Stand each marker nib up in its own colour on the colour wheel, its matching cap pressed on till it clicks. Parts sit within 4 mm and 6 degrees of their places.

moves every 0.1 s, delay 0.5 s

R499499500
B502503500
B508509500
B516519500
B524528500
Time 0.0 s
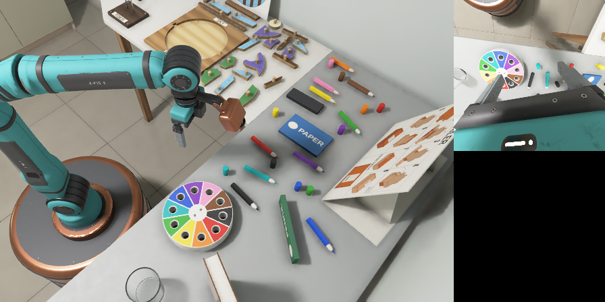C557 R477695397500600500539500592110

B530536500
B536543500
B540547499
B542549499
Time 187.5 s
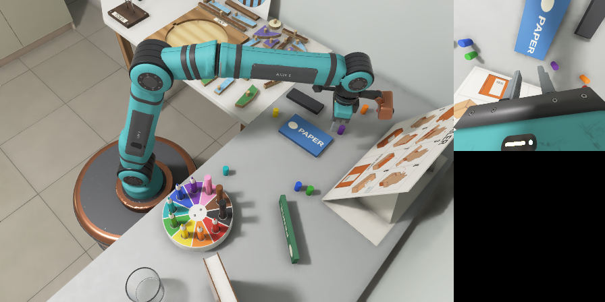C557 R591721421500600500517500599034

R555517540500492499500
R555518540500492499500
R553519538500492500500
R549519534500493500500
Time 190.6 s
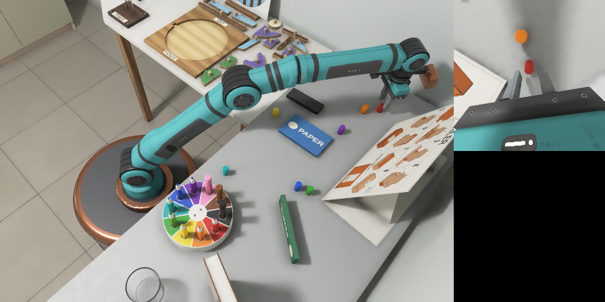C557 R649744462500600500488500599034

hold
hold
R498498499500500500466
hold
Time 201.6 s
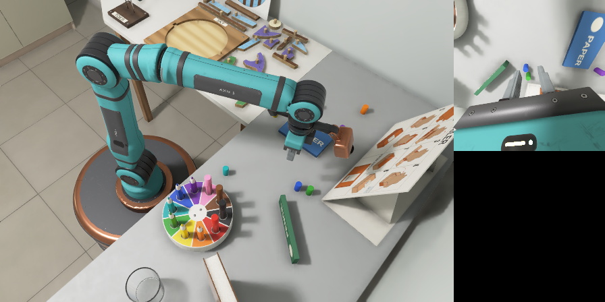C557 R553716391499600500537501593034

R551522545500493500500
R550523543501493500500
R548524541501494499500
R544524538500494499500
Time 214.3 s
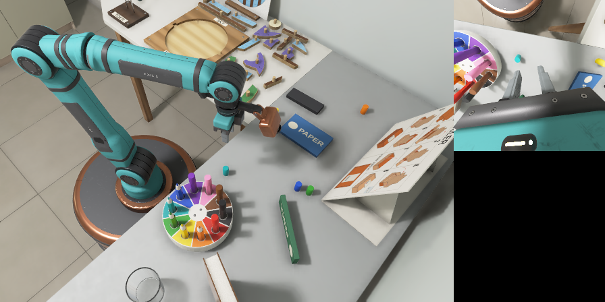C557 R505715407500600499533501594034

R544524552501486500500
R543525551501486500500
R541526548501487499500
R538526544501488499500
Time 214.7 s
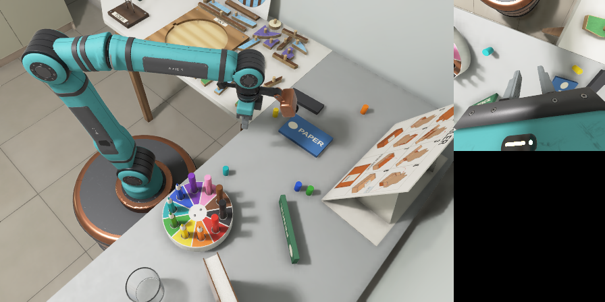C557 R519721425500600499518501598034

R533525537501490499500
R527522530500492500500
R520517522500494500500
R513512515
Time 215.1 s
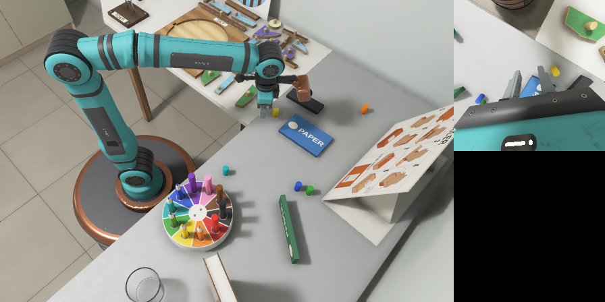C557 R534729442499600500502500600034

R507507509501497499500
R503503504
hold
R500499500500500500500
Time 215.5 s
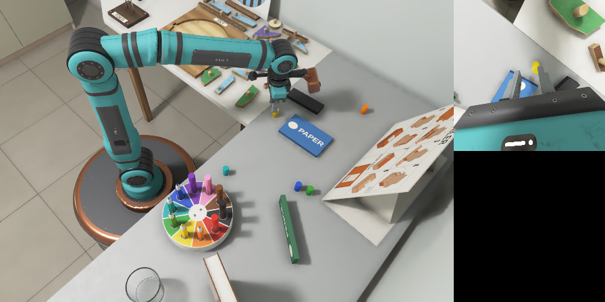C557 R545737454500600499491500600034

R499499499
hold
hold
hold
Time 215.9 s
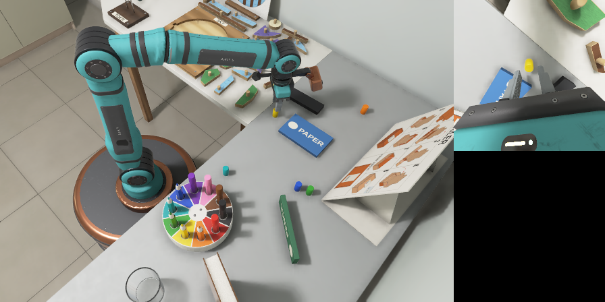C557 R548740457500600500487500599034

hold
R498498499
hold
hold
R499499499
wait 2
R499507499
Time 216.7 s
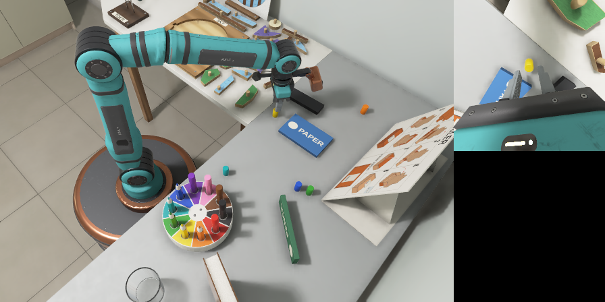C557 R548740457500600500488500599034

R499515499
R499522499
R499524500
R499521500
R499517500
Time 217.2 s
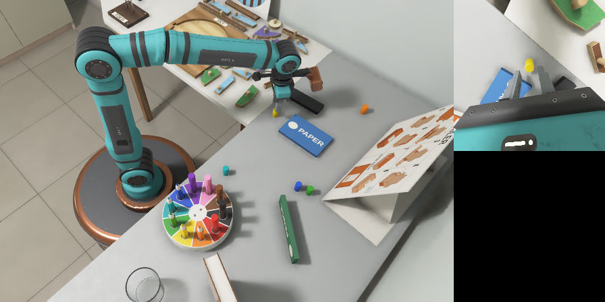C557 R548740457500600500488500599034

R499510499
hold
hold
hold
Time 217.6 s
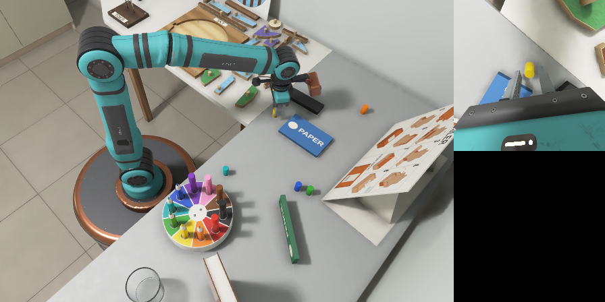C557 R548747457500600500488500599034

hold
R499499500500500500466
hold
hold
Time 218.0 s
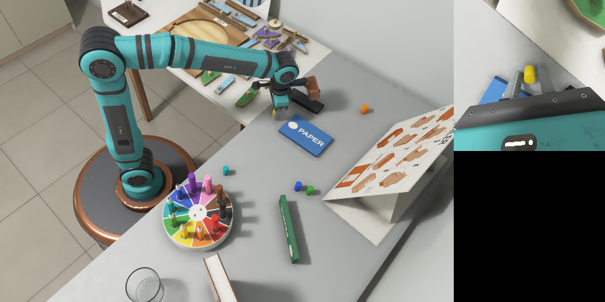C557 R548751457500600500488500599034

hold
hold
hold
R499495500
R499490500
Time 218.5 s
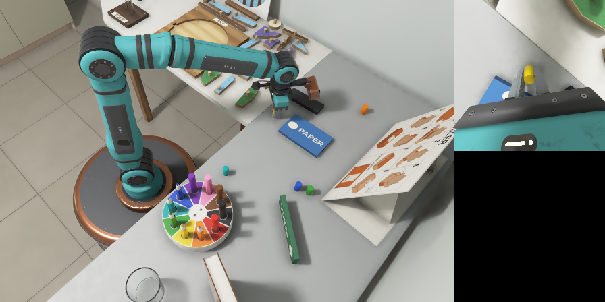C557 R548751457500600500488500599020

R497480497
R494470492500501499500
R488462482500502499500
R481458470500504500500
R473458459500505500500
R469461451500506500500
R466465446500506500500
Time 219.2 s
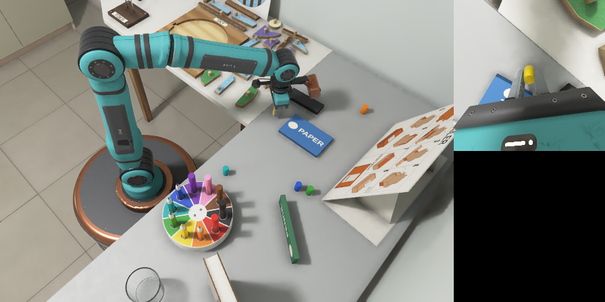C557 R548748456500600500488500599020

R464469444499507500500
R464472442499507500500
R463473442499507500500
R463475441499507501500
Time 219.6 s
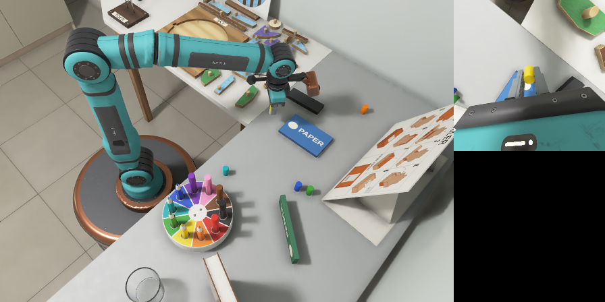C557 R541735447500600500492500600020

R462477441499507501500
R462478441499507501500
R462480441499507500500
R462480440499507500500
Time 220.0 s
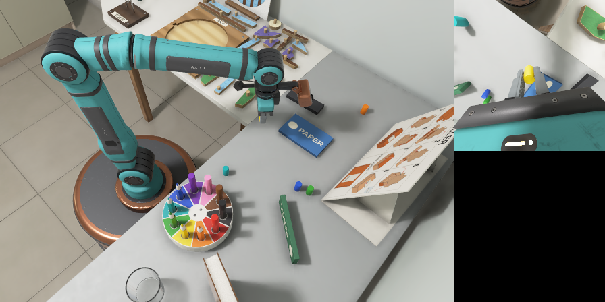C557 R530725428501600500500500600020

R462482440499507500500
R461483440499507500500
R461485440499507501500
R461487439499507501500
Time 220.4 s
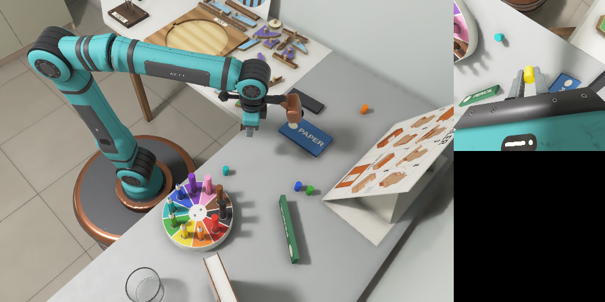C557 R518717409500600500508500600020

R460490439499508501500
R460494439499508500500
R459498439499508500500
R459502439499507501500
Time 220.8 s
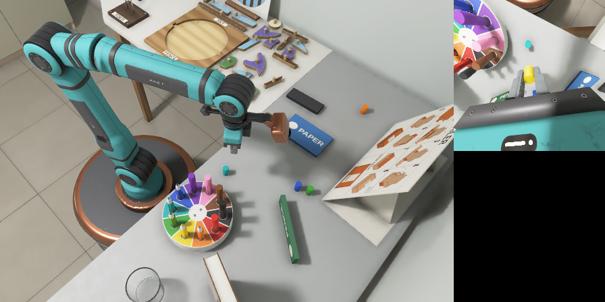C557 R506711389501600500516500599020

R459507440499507501500
R461510442500507501500
R463512446500507501500
R467511453499506501500
